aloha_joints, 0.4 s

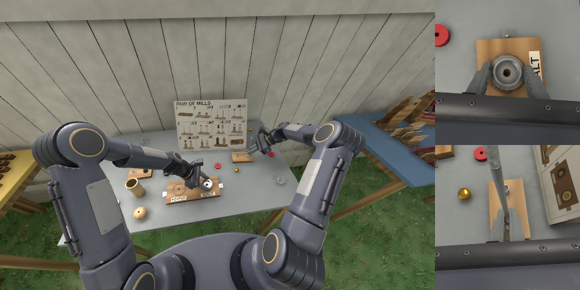R joints 28 48 6 73 22 66 62, 554 -272 60, 9 70 -71, 99 -13 0, 4. L joints -8 45 4 110 28 29 69, 408 -13 38, -8 -59 -81, -99 13 0, 49. Torso joints 523. Base. Camera 52 -13 696, 67 -10 -73, -15 -99 0
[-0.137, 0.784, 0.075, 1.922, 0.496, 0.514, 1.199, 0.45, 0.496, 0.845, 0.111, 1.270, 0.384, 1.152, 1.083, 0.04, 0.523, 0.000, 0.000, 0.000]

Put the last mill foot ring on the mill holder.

[-0.139, 0.779, 0.073, 1.922, 0.495, 0.519, 1.201, 0.60, 0.496, 0.845, 0.111, 1.270, 0.384, 1.152, 1.084, 0.00, 0.523, 0.000, 0.000, 0.000]
